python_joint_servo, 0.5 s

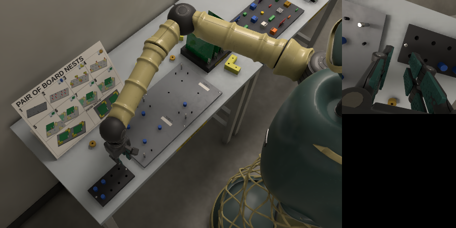R joints 93 16 79 96 -88 -79 108, 700 124 71, -1 0 -100, 47 88 -1, 30. Torso joints 703. Base. Camera 379 590 1317, 13 -49 -86, -97 -26 0
arm.servo_j([1.615, 0.283, 1.371, 1.677, -1.543, -1.384, 1.879])
arm.gripper.move(0.030)
torso.move(0.703)
base.move(0.000, 0.000, 0.000)

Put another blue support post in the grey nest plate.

arm.servo_j([1.581, 0.091, 1.388, 1.409, -1.535, -1.389, 1.807])
torso.move(0.706)
